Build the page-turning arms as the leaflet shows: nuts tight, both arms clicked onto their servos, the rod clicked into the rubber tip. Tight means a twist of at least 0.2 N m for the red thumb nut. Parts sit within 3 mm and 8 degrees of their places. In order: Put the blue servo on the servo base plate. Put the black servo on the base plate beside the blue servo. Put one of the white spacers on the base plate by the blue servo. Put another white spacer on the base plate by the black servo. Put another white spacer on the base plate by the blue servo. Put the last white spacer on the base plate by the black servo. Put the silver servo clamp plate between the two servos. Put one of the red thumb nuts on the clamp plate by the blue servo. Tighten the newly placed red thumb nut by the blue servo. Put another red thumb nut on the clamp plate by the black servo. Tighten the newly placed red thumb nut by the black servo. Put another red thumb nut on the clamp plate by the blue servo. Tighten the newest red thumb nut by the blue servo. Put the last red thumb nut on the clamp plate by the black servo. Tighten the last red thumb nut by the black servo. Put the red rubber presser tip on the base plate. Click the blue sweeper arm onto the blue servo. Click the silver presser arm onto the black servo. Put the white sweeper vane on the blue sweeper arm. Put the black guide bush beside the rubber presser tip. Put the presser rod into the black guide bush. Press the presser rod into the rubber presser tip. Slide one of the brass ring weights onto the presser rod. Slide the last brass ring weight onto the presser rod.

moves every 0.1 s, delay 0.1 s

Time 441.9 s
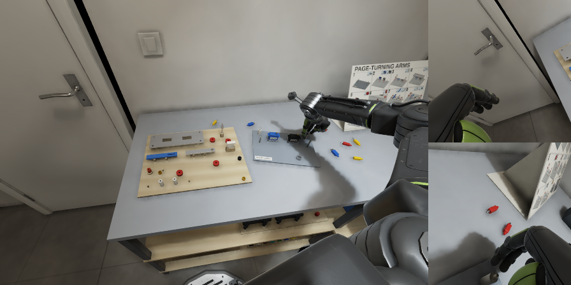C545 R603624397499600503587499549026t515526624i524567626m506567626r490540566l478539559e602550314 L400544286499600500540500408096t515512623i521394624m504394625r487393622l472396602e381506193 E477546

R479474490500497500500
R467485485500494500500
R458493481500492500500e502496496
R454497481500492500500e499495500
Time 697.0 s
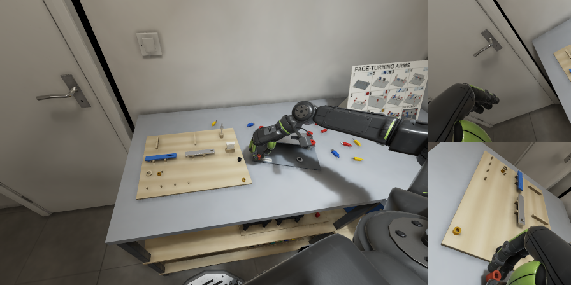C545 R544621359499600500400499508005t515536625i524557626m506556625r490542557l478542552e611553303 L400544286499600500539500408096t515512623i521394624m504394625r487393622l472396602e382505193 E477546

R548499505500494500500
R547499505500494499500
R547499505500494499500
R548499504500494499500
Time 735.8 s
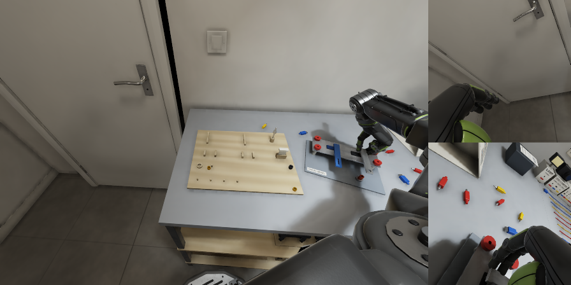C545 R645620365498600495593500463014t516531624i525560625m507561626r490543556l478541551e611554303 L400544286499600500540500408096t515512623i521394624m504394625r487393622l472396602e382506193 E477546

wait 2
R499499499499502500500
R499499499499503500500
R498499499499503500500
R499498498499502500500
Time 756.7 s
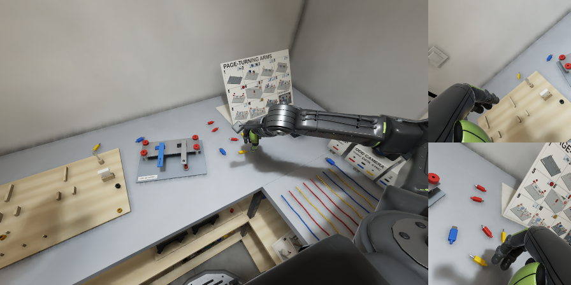C545 R532608361500600501484500599031t515524625i524570625m506570625r490541566l479539560e608555309 L400544286500600500540500408096t515512623i521394624m504394625r487393622l472396602e383506193 E477546

hold
hold
hold
R486499494500492500500
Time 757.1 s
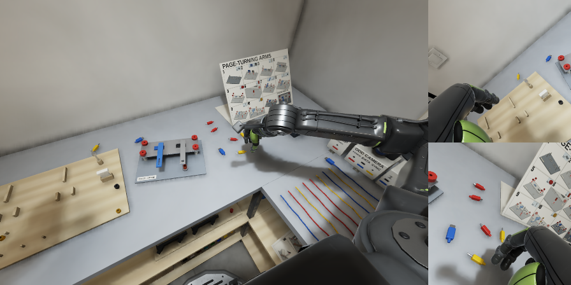C545 R531608361500600500484500599031t515524625i524570625m506570625r490541566l479539560e607554309 L400543286499600500539500408096t515512623i521394624m504394625r487393622l472396602e382505193 E477546

R474500490500484500500
R470500489500481500500
R470500490500481500500
R470500492500481500500
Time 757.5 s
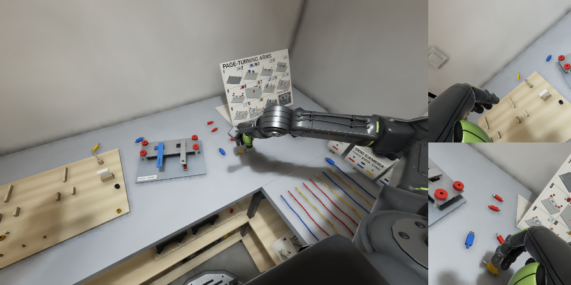C545 R521609357500600500462500593031t515524625i524570625m506570625r490541566l479539560e603556313 L400544286499600500540500408096t515512623i521394624m504394625r487393622l472396602e382505193 E477546

R471500494500481501500
R470500497500481501500
R469500500500481501500
R467501502500481500500
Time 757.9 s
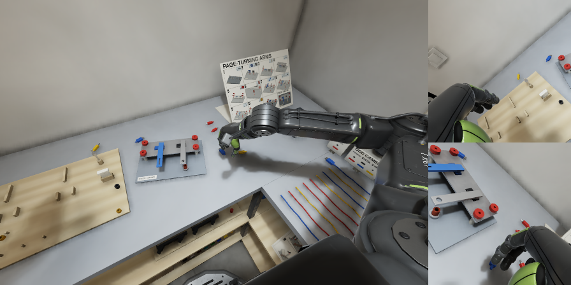C545 R509609356500600500440500580031t515524625i524570625m506570625r490541566l479539560e598558317 L400544286499600500540500408096t515512623i521394624m504394625r487393622l472396602e382505193 E477546

R467501504501481500500e477501517
R466501507500481501500
R467500509500481501500
R468500510500481500500
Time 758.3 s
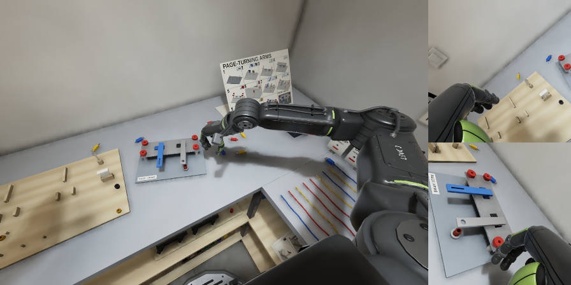C545 R495610358500600500420500559031t515524625i524570625m506570625r490541566l479539560e588559324 L400544286499600500540500408096t515512623i521394624m504394625r487393622l472396602e382505193 E477546

R470500512501481500500
R472500513501481501500
R474500515500481501500
R477500517500481500500
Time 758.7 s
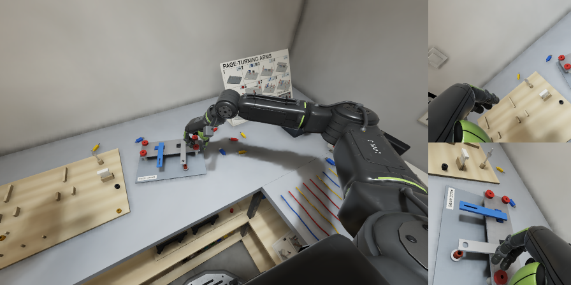C545 R481611363500600500406500534031t515524625i524570625m506570625r490541566l479539560e575561331 L400544286499600500540500408096t515512623i521394624m504394625r487393622l472396602e382505192 E477546

R480500519501481500500
R480500522501481500500
R480502522500481500500
R484507518500485501500
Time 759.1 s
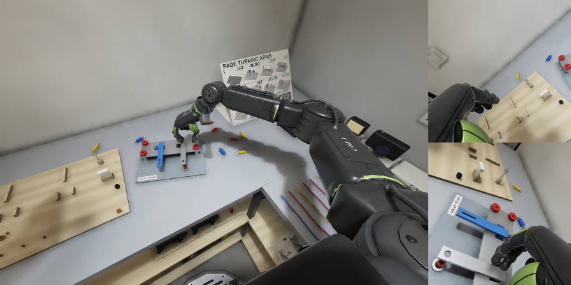C545 R471611372500600500400500506031t515524625i524570625m506570625r490541566l479539560e559563334 L400544286499600500540500408096t515512623i521394624m504394625r487393622l472396602e382505192 E477546

R490512513501489501500
R496509506
hold
R501499500501500500500
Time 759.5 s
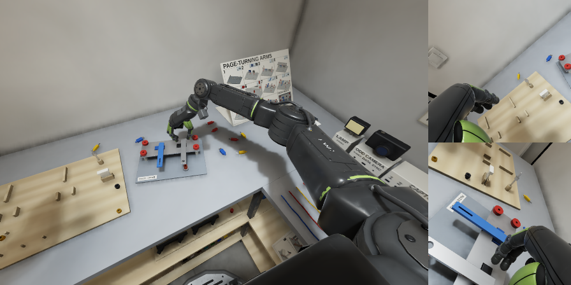C545 R466615377500600500401499488031t515524625i524570625m506570625r490541566l479539560e546565335 L400544286499600500540500408096t515512623i521394624m504394625r487393622l472396602e383506192 E477546

hold
hold
hold
hold
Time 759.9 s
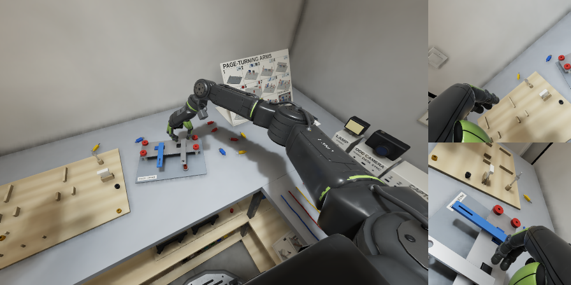C545 R465615378500600500401500488031t515524625i524570625m506570625r490541566l479539560e546565335 L400544286499600500539500408096t515512623i521394624m504394625r487393622l472396602e383506192 E477546

R502498499
hold
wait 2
Lt505497501i500497499m500499500
Lt534476501i501487494m500492499r500497499
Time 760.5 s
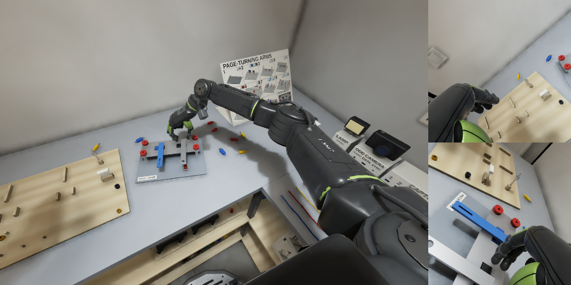C545 R466615378500600500401500488031t515524625i524570625m506570625r490541566l479539560e546565335 L400544286499600500539500408096t515512623i521394624m504394625r487393622l472396602e383506192 E477546

Lt557446489i503478488m500478495r499488496l498496497
Lt553420469i505468477m500465486r497476488l494493495
Lt516412454i505474479m500468484r496472484l491487489
Lt485433461m500480486r497480487l490484486
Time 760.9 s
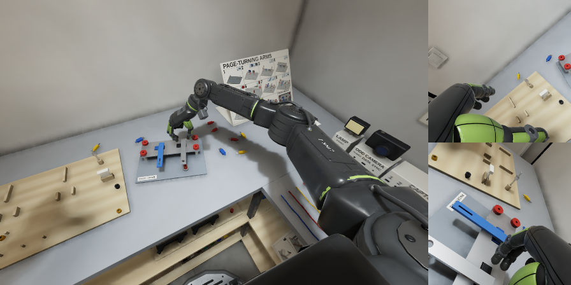C545 R466615378500600500401500488031t515524625i524570625m506570625r490541566l479539560e546565335 L400544286499600500540500408077t572464614i524373613m504372620r486381617l470394601e383506192 E477546

Li501496495m501490491r498490492l494489489
Lt489490495i499503503m500496496
Lt496505505i493524519m500520513r499504503l499499499
Lt494520511i490556528m499569517r502549518l501520511
